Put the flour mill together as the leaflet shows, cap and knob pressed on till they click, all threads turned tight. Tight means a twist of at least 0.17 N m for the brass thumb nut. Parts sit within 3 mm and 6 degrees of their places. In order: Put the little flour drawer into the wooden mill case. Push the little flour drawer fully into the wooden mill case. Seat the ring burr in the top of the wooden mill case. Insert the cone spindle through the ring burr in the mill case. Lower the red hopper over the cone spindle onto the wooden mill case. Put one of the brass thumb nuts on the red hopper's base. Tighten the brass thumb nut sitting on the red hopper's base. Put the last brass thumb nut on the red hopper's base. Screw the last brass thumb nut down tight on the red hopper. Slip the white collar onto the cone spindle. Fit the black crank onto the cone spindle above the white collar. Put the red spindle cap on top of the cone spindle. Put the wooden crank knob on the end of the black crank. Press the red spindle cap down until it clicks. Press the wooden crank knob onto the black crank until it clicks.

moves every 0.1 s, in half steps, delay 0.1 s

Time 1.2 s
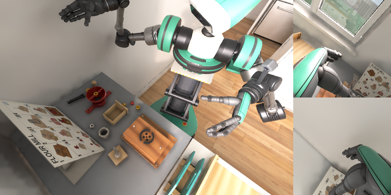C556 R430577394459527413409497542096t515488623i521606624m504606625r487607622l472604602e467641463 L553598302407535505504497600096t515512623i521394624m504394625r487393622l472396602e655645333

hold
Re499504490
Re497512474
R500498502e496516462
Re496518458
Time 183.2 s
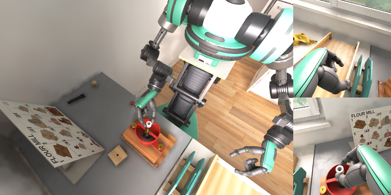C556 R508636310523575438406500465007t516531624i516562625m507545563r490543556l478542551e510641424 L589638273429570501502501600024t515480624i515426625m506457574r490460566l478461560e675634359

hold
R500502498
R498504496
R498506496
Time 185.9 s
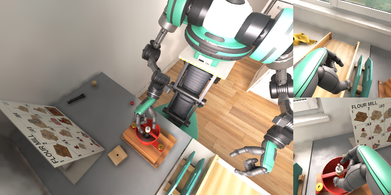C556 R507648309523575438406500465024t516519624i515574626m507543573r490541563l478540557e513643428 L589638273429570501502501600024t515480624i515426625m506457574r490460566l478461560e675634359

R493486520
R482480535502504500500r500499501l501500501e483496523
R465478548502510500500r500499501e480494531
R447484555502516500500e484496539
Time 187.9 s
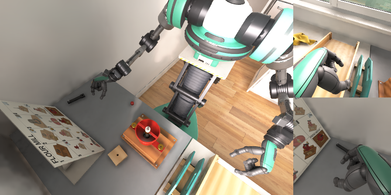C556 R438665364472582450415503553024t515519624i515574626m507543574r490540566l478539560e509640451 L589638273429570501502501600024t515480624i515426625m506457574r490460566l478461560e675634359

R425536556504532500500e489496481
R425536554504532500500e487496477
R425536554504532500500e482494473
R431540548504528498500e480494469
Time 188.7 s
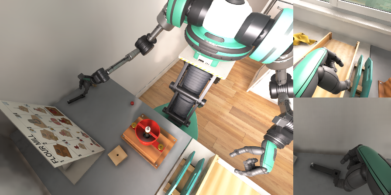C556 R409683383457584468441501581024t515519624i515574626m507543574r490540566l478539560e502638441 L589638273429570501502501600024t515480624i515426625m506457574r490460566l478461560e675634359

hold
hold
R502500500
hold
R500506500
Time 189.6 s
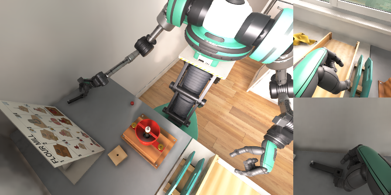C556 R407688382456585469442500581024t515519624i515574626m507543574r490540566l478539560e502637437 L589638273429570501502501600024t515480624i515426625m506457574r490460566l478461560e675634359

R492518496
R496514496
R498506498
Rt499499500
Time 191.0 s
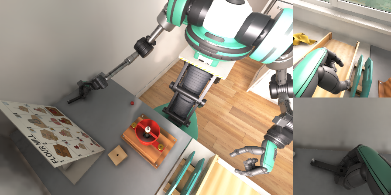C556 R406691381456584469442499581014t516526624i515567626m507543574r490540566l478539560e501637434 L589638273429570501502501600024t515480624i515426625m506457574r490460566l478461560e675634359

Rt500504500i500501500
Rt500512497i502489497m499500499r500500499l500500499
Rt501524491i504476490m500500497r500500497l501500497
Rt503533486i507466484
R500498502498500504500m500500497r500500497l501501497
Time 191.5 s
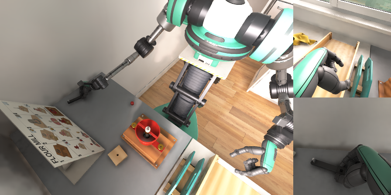C556 R406691381456584469442500581009t516529624i515563625m506543573r490540565l479539558e501637434 L589638273429570501502501600024t515480624i515426625m506457574r490460566l478461560e675634359

R502492502491500513500t503533486m500500497r500500497l501501497
R502482504483500523500t502530488i506471487m500500497r500500497
R504476506480500529500t501522492i504478491m500500497r500500497l500500498
R510470499479498527500t501515495i503485495m500500497r500501497l500500498
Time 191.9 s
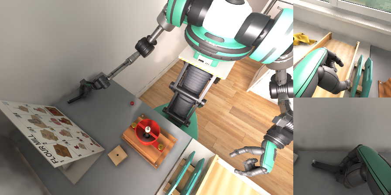C556 R406690381449578464442500581008t516530624i515562625m507544569r490540561l479540555e504639438 L588638273429570501502501600024t515480624i515426625m506457574r490460566l478461560e675634359

R522466491483492523500t502516495i503483494m500500497l500500498e518506541
R537462478489482517500t502521493i503479492m500500497r500501498l500501498
R556458463494472508500t503524492i504476491m500500497
R569456452498468502500t503527490i505473489m500501498r500501498
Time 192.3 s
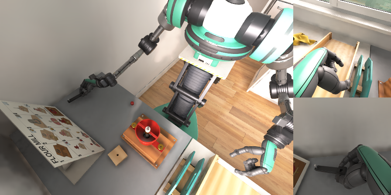C556 R410682378440564451437500577009t515529624i515562625m507544565r490541558l479540552e508640447 L589638273429570501502501600024t515480624i515426625m506457574r490460566l478461560e675634359

R575452448498464500500t504530487i505470486l500501499e509496546
R575452448498464500500t506533485i504467483r499501499e500490544
R575452446500462500500t507533486r499502499e498488536
R573452446500462500500i506468484e494486530
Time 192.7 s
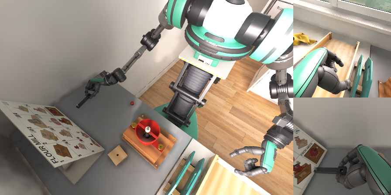C556 R426673367454562437420500559008t513530624i516562625m507545563r490542556l478541551e510640456 L589638273429570501502501600024t515480624i515426625m506457574r490460566l478461560e675634359

R573452446500462500500e489486525
R575452446500464500500e485484521
R573450446500464500500e483484515
R573452446498462500500e478484509
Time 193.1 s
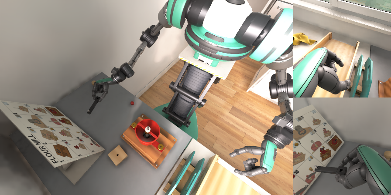C556 R443663355472563427407500536008t515530624i515562625m507545563r490543556l478542551e509637461 L589638273429570501502501600024t515480624i515426625m506457574r490460566l478461560e675634359

R573452446498462500500e476484505
R573452446500462500500e472484498
R573452446500464500500e471484490
R573454444500464500500e471486484
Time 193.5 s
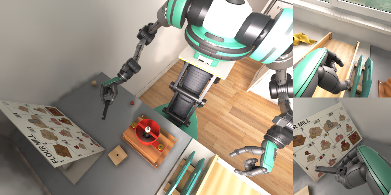C556 R459652344493563422400500509009t515530624i515562625m507545563r490543556l478542551e504634462 L589638273429570501502501600024t515480624i515426625m506457574r490460566l478461560e675634359

R573454444500462500500e471486478
R573456444500462500500e470488472
R575456444498462500500e472490466
R575458442498464500500e476492457
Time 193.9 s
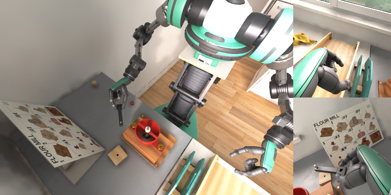C556 R476643332514563423402500482009t515530624i515562625m507545563r490543556l478542551e498631457 L589638273429570501502501600024t515480624i515426625m506457574r490460566l478461560e675634359

R577462442500464500500
R577466440500462500500
R579470438500462498500
R573480442498466498500
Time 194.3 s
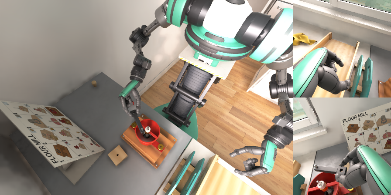C556 R494635319534563430410500456009t515530624i515562625m507545563r490543556l478542551e493630446 L589638273429570501502501600024t515480624i515426625m506457574r490460566l478461560e675634359

R563494450498470500500
R544508465500480500500
R519520483
R504522496e500502502
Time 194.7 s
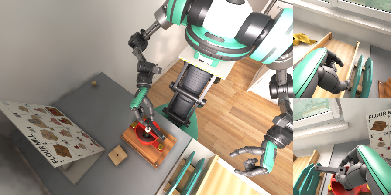C556 R508634309548563439421500438009t515530624i515562625m507545563r490543556l478542551e493630435 L589638273429570501502501600024t515480624i515426625m506457574r490460566l478461560e675634359

R498514502
R498502502498500500500
hold
hold
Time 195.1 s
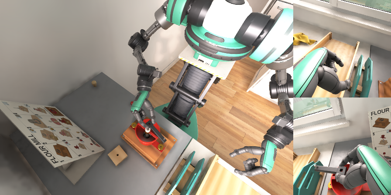C556 R508637309548562439422500438009t515530624i515562625m507545563r490543556l478542551e493630436 L589638273429570501502501600024t515480624i515426625m506457574r490460566l478461560e675634359

R494502494500496494500
R489504491497492490500
R490502495
R496504498
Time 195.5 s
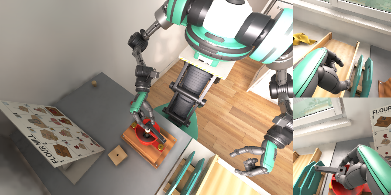C556 R508637308552560440424502436009t515530624i515562625m507545563r490543556l478542551e492630435 L589638273429570501502501600024t515480624i515426625m506457574r490460566l478461560e675634359

R500510500
R502516502
R500518502
R500520500t506533485
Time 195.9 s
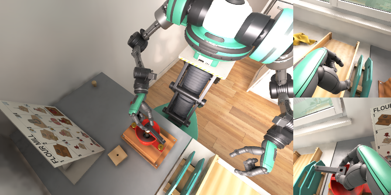C556 R507639308553560440424502435009t515530624i515562625m507545563r490543556l478542551e492630436 L589638273429570501502501600024t515480624i515426625m506457574r490460566l478461560e675634359

R500520500
R500520500
hold
hold
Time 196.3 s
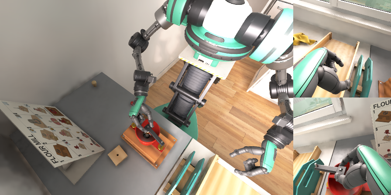C556 R507644308553560440424502435008t517530624i515562625m507545563r490543556l478542551e494631437 L589638273429570501502501600024t515480624i515426625m506457574r490460566l478461560e675634359

hold
hold
hold
R500500500t502525491i505475489
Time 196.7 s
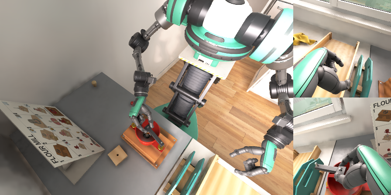C556 R507644308553560440424502435008t518530624i515562625m507545563r490543556l478542551e494631437 L589638273429570501502501600024t515480624i515426625m506457574r490460566l478461560e675634359

Rt500509498i501491498
Rt500499500i500501500
Ri500501500
Rt500499500i500501500
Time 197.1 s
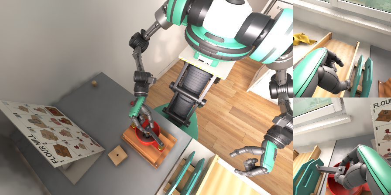C556 R507644308553560440424502435011t518528624i515564626m507545563r490543556l478542551e494631437 L589638273429570501502501600024t515480624i515426625m506457574r490460566l478461560e675634359

Rt500498500i500502500
Rt500495500i500505500m500500502r500499501l500499501
Rt499492500i500509500m500499505r500499502
Rt498494500i500507500m500500506r500498506l501498505
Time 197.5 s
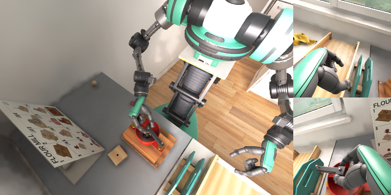C556 R507644308553560440424502435017t517524624i515568626m507544564r490542556l478541551e494631437 L589638273429570501502501600024t515480624i515426625m506457574r490460566l478461560e675634359

Rt498497500m499500506r500499504l501499504
Rm499500506r500499506
Rr500499505l500500502
R500496500m500500502
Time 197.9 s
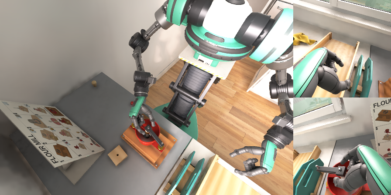C556 R507644308553560440424502435024t516520624i515574626m506544572r490541563l478540555e494631437 L589638273429570501502501600024t515480624i515426625m506457574r490460566l478461560e675634359

R498482502m500500501r500500502l500500502
R494470508m500500501r500500501
R488476531l501500502
R479490555502502502500
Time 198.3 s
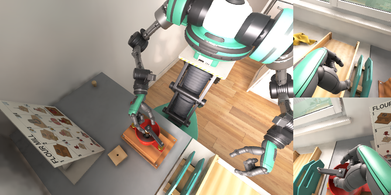C556 R506640309553559440424502435024t515520624i515574626m506544574r490540566l478540558e493630437 L589638273429570501502501600024t515480624i515426625m506457574r490460566l478461560e675634359

R472514576502504502500
R469534584502502502500l500500501
R469548586502502502500e491460593
R471552584502502502500e493452587
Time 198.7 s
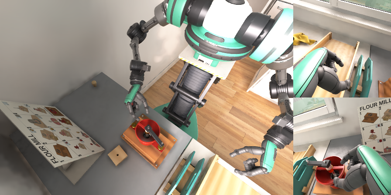C556 R500645325551561439423502437024t515520624i515574626m506544574r490540566l479539559e490626452 L589638273429570501502501600024t515480624i515426625m506457574r490460566l478461560e675634359

R473554582504502502500
R471552582504504502500
R471554582502504502500
R471556582502502504500
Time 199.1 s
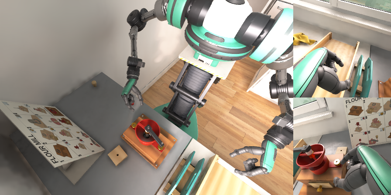C556 R493656343548563439421502439024t515520624i515574626m506544574r490540566l478539559e489615470 L589638273429570501502501600024t515480624i515426625m506457574r490460566l478461560e675634359

R471556582502502504500
R470556580502504502500
R470556580502504502500
R472556578504504502500
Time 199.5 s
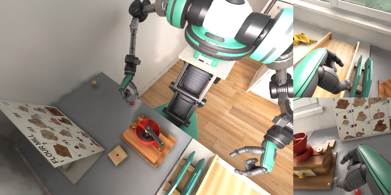C556 R486668361545565439419501441024t515520624i515574626m506544574r490540566l478539559e492606481 L589638273429570501502501600024t515480624i515426625m506457574r490460566l478461560e675634359

R478560565
R485560547502502502500
R495552520
R504538500
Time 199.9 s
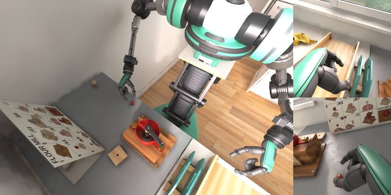C556 R482681373543567440419501442024t515520624i515574626m506544574r490540566l478539559e496605487 L589638273429570501502501600024t515480624i515426625m506457574r490460566l478461560e675634359

R506520494
hold
hold
hold
hold
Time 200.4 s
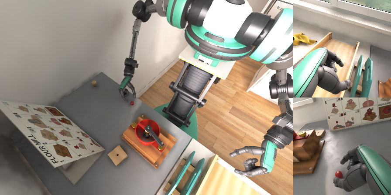C556 R483684372543567440419501442024t515520624i515574626m506544574r490540566l478539559e497609485 L589638273429570501502501600024t515480624i515426625m506457574r490460566l478461560e675634359

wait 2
Re510508503
hold
R500500500e512512503
Re514514503
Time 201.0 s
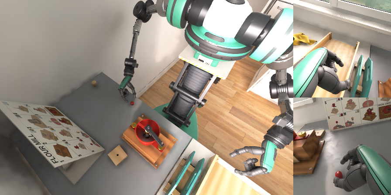C556 R483684372543567440418501442024t515520624i515574626m506544574r490540566l478539559e498609486 L589638273429570501502501600024t515480624i515426625m506457574r490460566l478461560e675634359

Re518516505
Re524520505
Re536530506
R500500500e550540505
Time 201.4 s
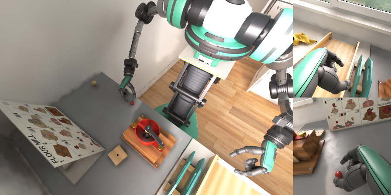C556 R483684372544567440418501442024t515520624i515574626m506544574r490540566l478539559e502613487 L589638273429570501502501600024t515480624i515426625m506457574r490460566l478461560e675634359

Re566554500
R498498500500500502500e580562494
Re587566483
R498498500e589562473
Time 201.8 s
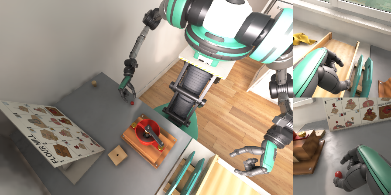C556 R483684372544567440419501442024t515520624i515574626m506544574r490540566l478539559e515624487 L589638273429570501502501600024t515480624i515426625m506457574r490460566l478461560e675634359

Re561540477
hold
hold
hold
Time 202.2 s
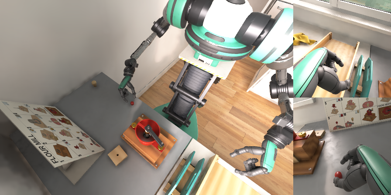C556 R483684372543567440419501442024t515520624i515574626m506544574r490540566l478539559e528632483 L589638273429570501502501600024t515480624i515426625m506457574r490460566l478461560e675634359

hold
R504510500
R508520498
R510524493
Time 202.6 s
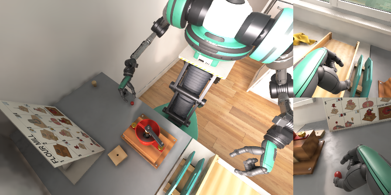C556 R483685372543567440419501442024t515520624i515574626m506544574r490540566l478539559e528632483 L589638273429570501502501600024t515480624i515426625m506457574r490460566l478461560e675634359

R508524492
R506522492
R506520494
hold
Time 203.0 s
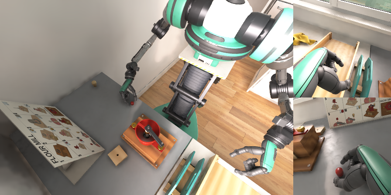C556 R485690371543567440419501442024t515520624i515574626m506544574r490540566l478539559e529634481 L589638273429570501502501600024t515480624i515426625m506457574r490460566l478461560e675634359

hold
R500500500
hold
Rt500503500i500496500
Rt500505500i500494500
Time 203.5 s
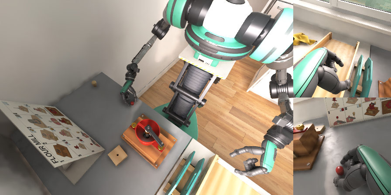C556 R485692370543567440419501442024t515520624i515574626m506544574r490540566l478539559e529635480 L589638273429570501502501600024t515480624i515426625m506457574r490460566l478461560e675634359

Ri500494500
Rt500504500i500494500
Rt500504500i500494500
Ri500494500
